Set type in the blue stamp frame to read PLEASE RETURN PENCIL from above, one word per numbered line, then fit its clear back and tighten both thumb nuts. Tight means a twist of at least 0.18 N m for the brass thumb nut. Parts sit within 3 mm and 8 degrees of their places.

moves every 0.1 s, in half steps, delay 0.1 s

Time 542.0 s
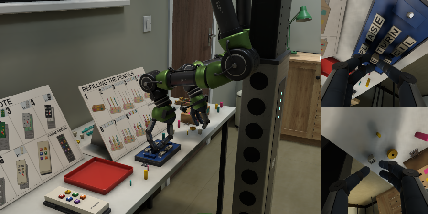C518 R546634614518594529450483585018t500482646i512517647m488517647e597557658 L498632555477594473597522494005t500512645i512485647m488495645e565550530

R499512498 L500510500
R499514498501500502500 L501510502497502499500
R500514500 L501510502
R500514500 L501510502
R500514500 L500512500
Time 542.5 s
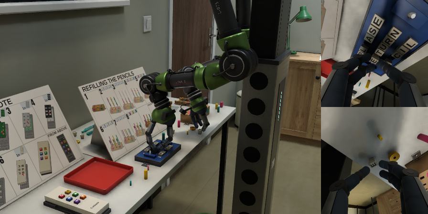C518 R545636614518594530451482585018t500482646i512517647m488517647e596557658 L498634555477593472597521493005t500512645i512485647m488495645e563550530

R502512499 L500510500
R502508499
hold
R501502502
hold
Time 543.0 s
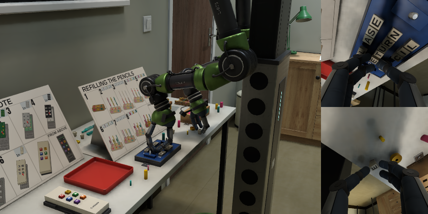C518 R545638614517594530451482585018t500482646i512517647m488517647e595557657 L498636555478593472597521493005t500512645i512485647m488495645e563550531

hold
Rt500502500i500498500m500498500 Lt500497499
Rt500506500i500495500m500495500 Lt500499500i500503499
Ri500495500 Lt500501500i500499500
Rt500506500i500495500m500495500 Lt500502500i500498500m500498500
Rt500501500i500499500m500495500 Lt500503500i500497500m500496500
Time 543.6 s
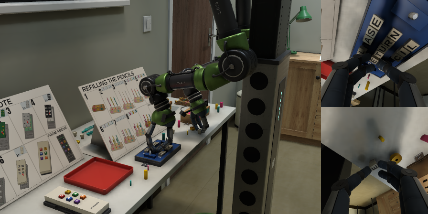C518 R545639614517594530451482585011t500486646i512515647m488514647e595557658 L498636555478593472597521493006t500512645i512485647m488495645e563550531

Rt500500499m500495500 Lt500505500i500496500m500495500
Rm500495500
Rm500494500 Lt500506501i500495500
Rt500504499i500496499m500499499 Lt500507501i500494500
Rt500507498i500495498m500499498 Li500493501
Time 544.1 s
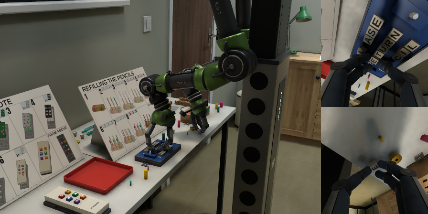C518 R545639614517594530451482585008t500486646i512515647m488507647e596557658 L498636555477593472597521493010t500514644i512484646m488490645e563550531

Rt500506498 Lt500508502i500492502
Ri500494498 L502492499
L502480499t500509503i500491502
Rt500503499 L483458486493486508500t500509503i500490502
L454436468484468518500i500496501
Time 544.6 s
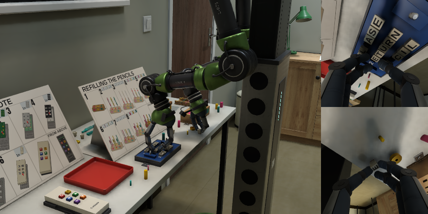C518 R545639614517594530451482585005t500488645i512515647m488506645e595557658 L498634555477593472597521493016t500518645i512480646m488490645e563550531

R500490500 L418442452477450526500t500499500i500505500m500496501
R500480500500498500500 L388464444472442526500t500496499i500507500m500495501
R499460498495480498500 L389486441476452520500i500507499m500494501
R496440495487454495500 L409496441483472510500t500497499m500496501
R487434486479432497500 L441496448491494504500
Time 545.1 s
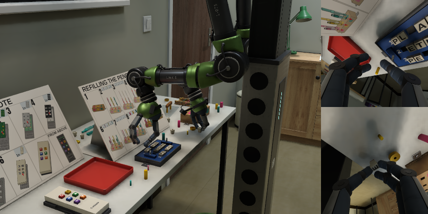C518 R545636614517594529448483584005t500488645i512515647m488506645e596557658 L482625546476585453592536518019t500520646i512481647m488486646e558554540

R476442476474422501500 L465494457497510499500i500501500
R465460463472420506500 L470492459502524495500
R457476456470420512500 L462492456505532491500
R453488451470420516500 L437492441508536488500
R450496450472420520500 L410494425511536486500
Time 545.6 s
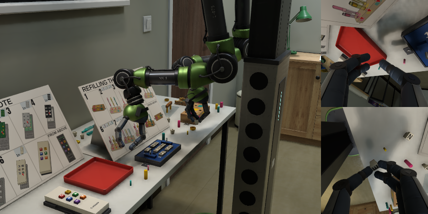C518 R540625608502598517413493549005t500488645i512515647m488506645e593557656 L471624536474584452593535512018t500518645i512483647m488484646e553556546

R449500451473420523500 L387494409513532485500
R449500451477420526500 L374492400513524485500
R452500454480420524500 L366492397511516486500
R454500453484418523500 L364492397509508487500
R454498453490416520500 L362492401506504489500
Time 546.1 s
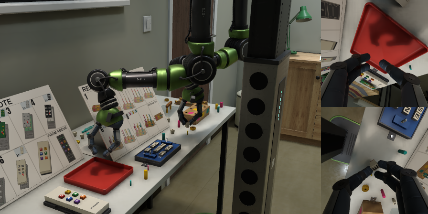C518 R528625598482598494402482496005t500488645i512515647m488506645e588558654 L449624519475590466597525495018t500518645i512483647m488484646e531558550

R455498455493416519500 L361494404506500489500
R452498454497414517500 L362494407504500489500
R452500454500414515500 L368492411
R451500452505414511500 L391492427501502497500
R450498453509414509500i500493497 L423492448
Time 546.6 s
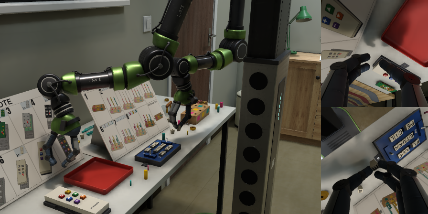C518 R518625588479595476424469442005t500488645i512515647m488506645e581558648 L420623499482594470598517494018t500518645i512483647m488484646e494551540

R449496451510414508500 L458494471501502502500
R448496449511414510500
R448498449509414514500 L497496497
R450498448506414517500
R448500449503416521500
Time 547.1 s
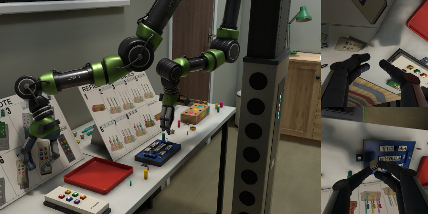C518 R507625577489595472475470408005t500488645i512514647m488506645e570557637 L409623492482594471598517493018t500518645i512483647m488484646e482544535

R447500447502416523500
R447504447500416529500
R450510448499418531500
R459520459499430527500
R475528474500446520500
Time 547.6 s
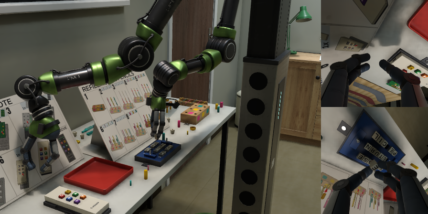C518 R495626566491594468536473411005t500488645i512514647m488506645e565556631 L409623492481594471598517493018t500518645i512483647m488484646e482544535

R489530490501466513500
R498526496499482507500
R502516499
hold
R503502501
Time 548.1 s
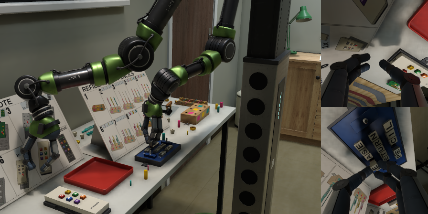C518 R491631563491594466560478423005t500488645i512514647m488506645e564555630 L409623492481594471598517493018t500518645i512483647m488484646e482544535

hold
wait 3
L504496500
hold
hold
hold
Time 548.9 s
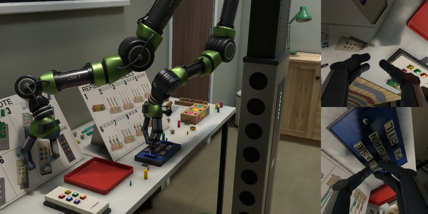C518 R491632563491594466560478423005t500488645i512514647m488506645e565555630 L409622492481594471598517493018t500518645i512483647m488484646e482544535

hold
R500502500
R500504500
R500508500498500501500
R501508502
R501510502
R501510502
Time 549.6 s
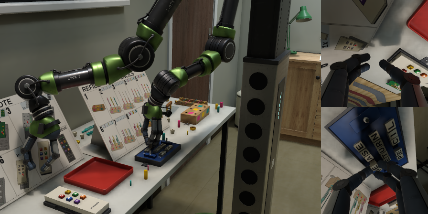C518 R491633563491593465560477424005t500488645i512514647m488506645e564555630 L409622492481594471598517493018t500518645i512483647m488484646e482544535

R501512502
R501512502
R503510501
hold
hold
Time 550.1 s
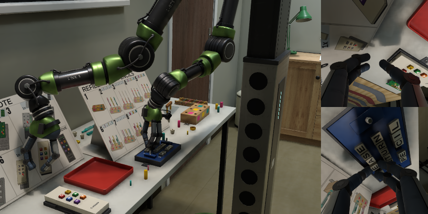C518 R491635563491593465560477424005t500488645i512514647m488506645e564555629 L409622492481594471598517493018t500518645i512483647m488484646e482544535

hold
Rt500502500i500496499
Rt500501500i500499500
Rt500499500i500501500m500501500
Rt500497500i500502500m500503500
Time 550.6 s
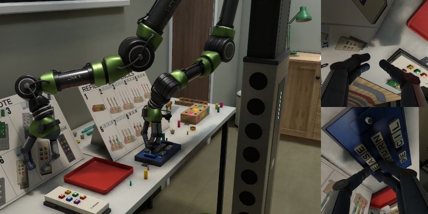C518 R491636563491593465560477424006t500488646i512515647m488506645e564555629 L409622492481594471598517493018t500518645i512483647m488484646e482544535

Rt500496500i500503499m500504500
Rt500495500i500503499m500505500
Ri500503500m500503500
Rt500496500i500503500
R503496501t500496501i500504501
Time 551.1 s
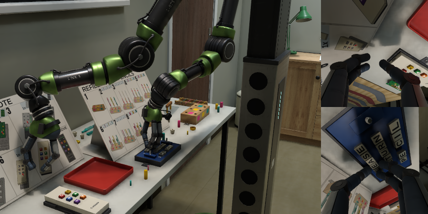C518 R491636563491593465560477424012t500484645i512517646m488511645e564555629 L409622492481594471598517493018t500518645i512483647m488484646e482544535

R503486501t500496501
R504468509500504500500i500504501 L511496510501504497500
R509438538504516498500t500499500i500501500m500503500 L537496533501516493500
R515420575506532495500t500501500i500497500m500505501 L566494562501528488500
R524422614509542491500 L591494583502540486500
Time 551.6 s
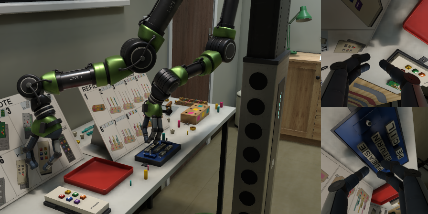C518 R491630566490594466557478421018t500481645i512521647m488512645e565556631 L412622495482594472598515489018t500518645i512483647m488484646e484545536

R531438638510548489500i500497500m500504501 L603490593502546486500
R533454652513552490500 L608492595502550486500
R532462655513552490500m500502501 L609492597503552488500
R532466655514554491500 L611494596503552488500
R534466654512554492500 L609494597501554488500
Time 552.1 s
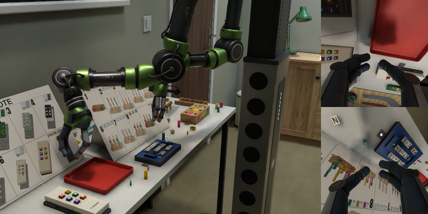C518 R497618595487596477525481405018t500482645i512517647m488517646e575558643 L433621514483596480590507457018t500518645i512483647m488484646e508556546

R537464655511554495500 L609494597502554490500
R539464656512554497500 L606496601502556490500
R543462654513554499500 L603496602505556491500
R543464654513554500500 L598500607505558491500
R532472655515556504500 L592502609506558493500
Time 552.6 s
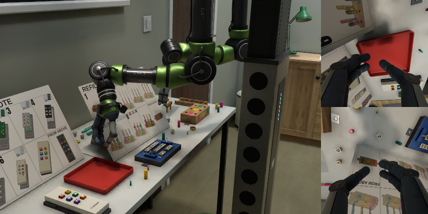C518 R505610627483598490487488402018t500482645i512517647m488517647e588558652 L454620535484598488567502425018t500518645i512483647m488484646e535558550

R515484656516560506500 L590506613506560495500
R490500655517564508500 L588506614509562496500
R468512654517564508500 L586508614510562498500
R450524649517564508500 L586508614512562497500
R438528648515562509500 L584508615513564499500
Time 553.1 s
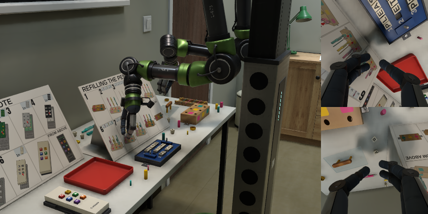C518 R505609659479597507447495415018t500482645i512517647m488517647e594558650 L473621558484599499529503404018t500518645i512483647m488484646e553555540

R433532646515560509500 L584508615514564498500
R431532646514558511500 L584508615515564500500
R431534646512556512500 L587508616515564500500
R433534646511556515500 L585508617516562501500
R433532646512554516500 L585508617517562503500
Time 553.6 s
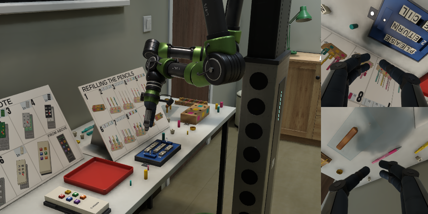C518 R491616689479595524418496444018t500482645i512517647m488517647e575558649 L490623582487598513484511402018t500518645i512483647m488484646e551552523

R433532646511552519500 L585510617518560505500
R433534646510550522500 L583514613517558508500
R435540640508548523500 L580522606516554510500
R443554625506542523500 L571536595514548511500
R455562602504536522500 L558546577510540511500
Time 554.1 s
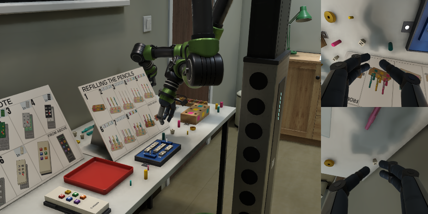C518 R477623719478590538404487476018t500482645i512517647m488517647e553553659 L507626605490595528445518419018t500518645i512483647m488484646e535553519

R474558567499526518500 L539548550506528508500
R487544535499516512500 L523540525503518505500
R499526512 L510524508502508504500
R501510502 L504510500501504502500
hold
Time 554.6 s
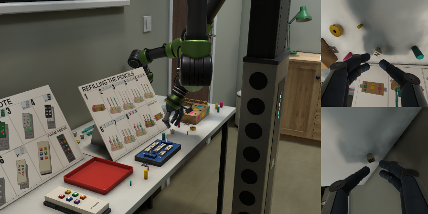C518 R472633730476588542403478490018t500482645i512517647m488517647e540547669 L513634614490594533431517430018t500518645i512483647m488484646e529555525

hold
hold
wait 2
L502500499
L501502497
hold
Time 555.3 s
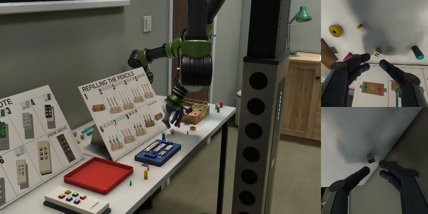C518 R472634730475587542403477490018t500482645i512517647m488517647e540546669 L513634614490594533431517430018t500518645i512483647m488484646e529555525

hold
hold
L502506499
L501516497
L501524497
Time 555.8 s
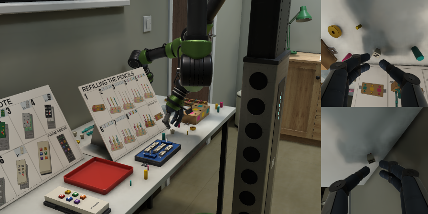C518 R472634730475587542403477490018t500482645i512517647m488517647e540546669 L513635613490594533431517430018t500518645i512483647m488484646e529555525

L501526497
L502518499
hold
hold
L502500499
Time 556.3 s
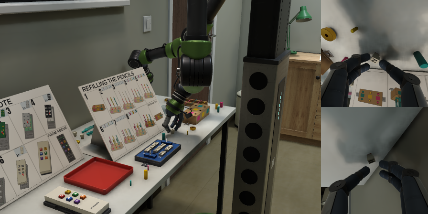C518 R472634730475587542403477490018t500482645i512517647m488517647e540546669 L513639613490594533431517430018t500518645i512483647m488484646e529555526

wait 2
Lt500495500i500505500m500505500
hold
Lt500495500i500505500
Li500502500m500505500
Lt500501500i500500499m500505500
Lt500501500m500505500
